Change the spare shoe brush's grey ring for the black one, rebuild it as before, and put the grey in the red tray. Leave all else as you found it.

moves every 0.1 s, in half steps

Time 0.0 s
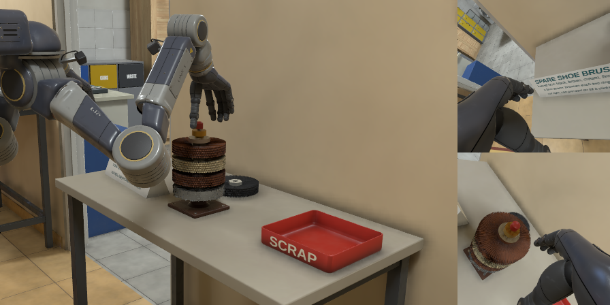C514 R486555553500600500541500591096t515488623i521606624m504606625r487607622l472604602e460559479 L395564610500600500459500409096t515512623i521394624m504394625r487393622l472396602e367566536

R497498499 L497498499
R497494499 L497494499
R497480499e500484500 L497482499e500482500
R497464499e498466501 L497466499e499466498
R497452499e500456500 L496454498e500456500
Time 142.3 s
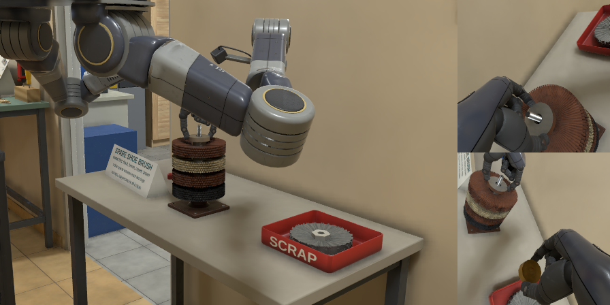C514 R518556527500600500508500600019t514523625i515569625m507545562r490543556l478542551e516534429 L481569579500600500404500472030t515485624i515423625m506455563r490457556l478458551e391551603

hold
hold
hold
Lt501493499i501507499
R495496503 Lt500499500i500500501
R483494519500494500500 Lt500501500i500498500
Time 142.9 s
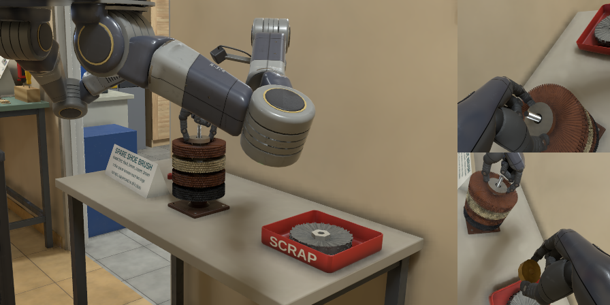C514 R517556528500600500507500600019t515523625i515569625m507545562r490543556l478542551e516534429 L481570579500600500404500472032t515486624i515422626m506455563r490457556l478458551e391551602

R468490541500488500500 L497498499t500503500i500498500
R454486561500484500500 L498480501t500504500i500497499e509482511
R443484574502480499500 L498456501t500508500i500492500m500501503r500501502l500501501
R440486581502478499500 L497444499t500511500i500487500m500500506r500504504l501503503
R440486581500478500500e524474594 L497444502i500490500m500500506r500501505l501502505
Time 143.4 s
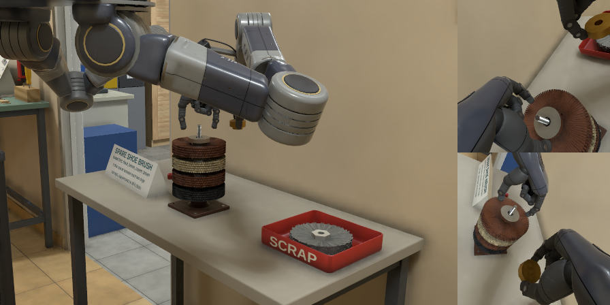C514 R504553547500600500490500599019t516523625i515569625m507545562r490543556l478542551e524531448 L481561579500600500404500472047t515496624i515410626m506456567r490459559l478461553e394546605

R439490579500478500500e516478592 L494462513m500500506r500501503
R439496579502478499500e507484593 L486488529500498500500m500501505r500499504
R438500580502478499500e500490592 L476516551m500501504l500499503
R439502579500478500500e493490592 L470538568500498500500r500499503
R443504577501478502500e485492587 L466548577500496500500r500500502l500500502
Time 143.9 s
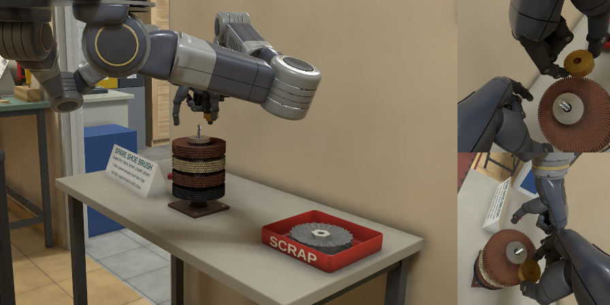C514 R488553569500600500469501595019t516523625i515569625m507545562r490543556l478542551e525525474 L476563592500600499405500470051t515499624i515408625m506457574r490458564l478460558e386547605

R448508569503480501500 L467550579502496499500
R462512547502486499500t500513497 L467552579502496499500r500501501l501500501
R478516526502492499500 L469554578r500501501l501500501
R492510509 L469556575500498500500e458516478
R497502499 L468558574500496500500m500500501r500501501e464512482
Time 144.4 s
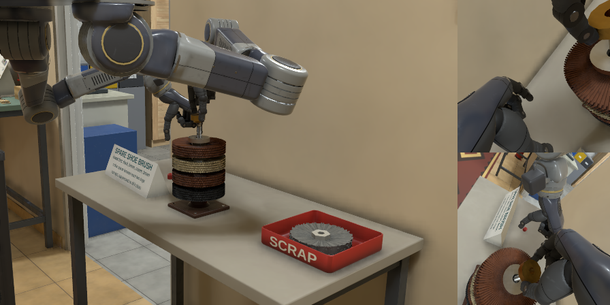C514 R480556579500600500460500592019t515524625i515569625m507545562r490543556l478542551e521526487 L467578614500600499406500467051t515499624i515408625m506457574r490459565l479460559e371554598

L468558574
L469560571
L471560570503496501500
L471562570
L471564570500498500500
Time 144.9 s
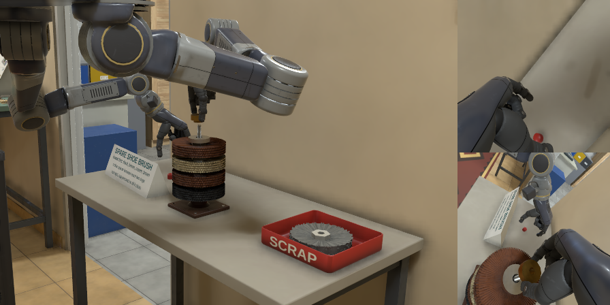C514 R480556579500600500460500592019t515524625i515569625m507545562r490543556l478542551e521526486 L460594632500600500406500465051t515499624i515408625m506457575r490460566l479460559e365557594

L473560569500498500500e501500502
L478548554502496499500e505498504
L483534538
L489516518
hold
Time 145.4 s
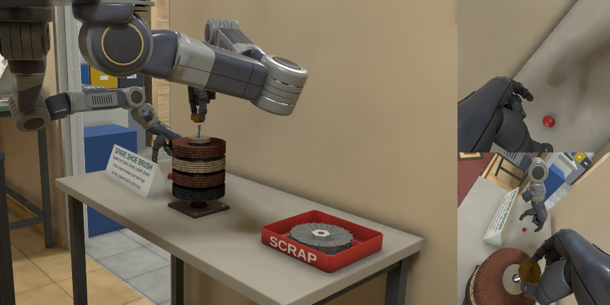C514 R480556579500600500460500592019t515524625i515569625m507545562r490543556l478542551e522526486 L454606646500600500407500463051t515499624i515408625m506457575r490460566l479460559e366558594

L501498497
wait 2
R501500495
R503504494
R504506495
R501508497
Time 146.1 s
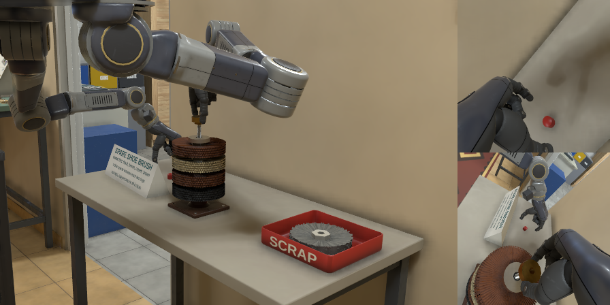C514 R481557578500600500460500592019t515524624i515569625m507545562r490543556l478542551e522527486 L454606646500600500407500463051t515499624i515408625m506457575r490460566l479460559e366558594

R501508497
R498510497
R498510497
R500508496
R500508496
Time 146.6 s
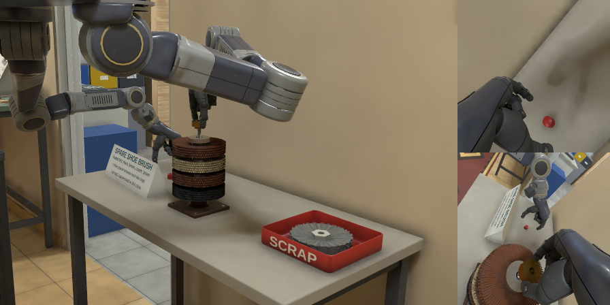C514 R481560578500600500460500592019t514523624i515569625m507545562r490543556l478542551e521529485 L454606646500600500407500463051t515499624i515408625m506457575r490460566l479460559e366558594

R499510498
R499510498t503513497
R500508496
R500508496
R498508497e500500500
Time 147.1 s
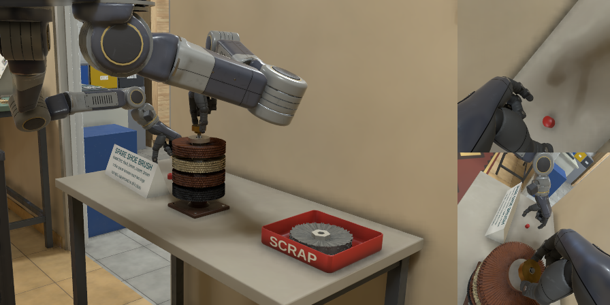C514 R481563578500600500460500592019t515524624i515569625m507545562r490543556l478542551e521530485 L454606646500600500407500463051t515499624i515408625m506457575r490460566l479460559e366558594

R498510497e500498500
R498508497
hold
R498500497
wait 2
Li501499500
Lt500503500i503496500m499499511
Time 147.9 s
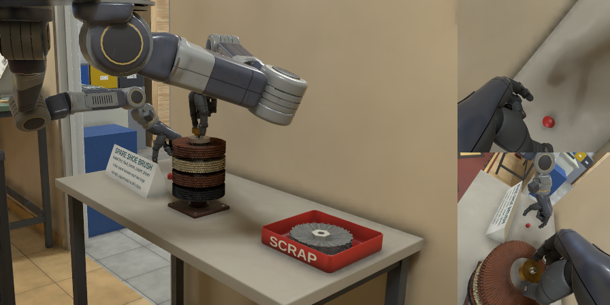C514 R481565578500600501460500592019t515524624i515569625m507545562r490543556l478542551e521530484 L454606646500600500407500463052t515499624i515407625m506457575r490460566l479460559e366558593

Lt500508500i505491500m498488532
Lt500511500i506491500m499458547
Lt500510499i506491499m501445538
Lm502451517
Lm502473501
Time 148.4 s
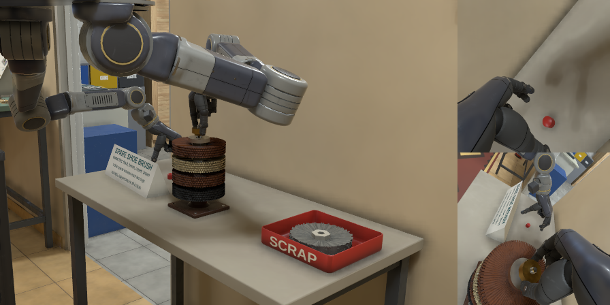C514 R481565578500600501460500592019t515524624i515569625m507545562r490543556l478542551e521530484 L454606646500600500407500463096t515512623i523395624m506400626r490460566l479460559e366558593

Lm500489499
hold
R498500497500516500500t501513497i502487497 Lt500492501i500509501m500509500
R498500497500546500500 L499496498t500488502i500512501m500512500
R501500497500566500500 Lt500485501i500513500m500511500
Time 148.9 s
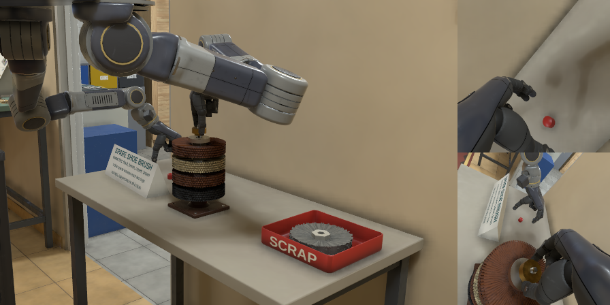C514 R481565578500600500481500598019t514524624i515569625m507545562r490543556l478542551e521530484 L454606646500600500407500463083t515503625i523405626m506404625r490460566l479460559e366558594

R501500497500574500500 L501498497t500488500i500510500m500512500
R501500497500574500500e490494531 Lt500490500i500511500m500512500
R501502497500574500500 Lt500488500i500512500m500512500
R501502497500574500500 Lt500494500i500506500
R501500497500574500500e473494557 Lt500495500i501500500m500501500r500500499
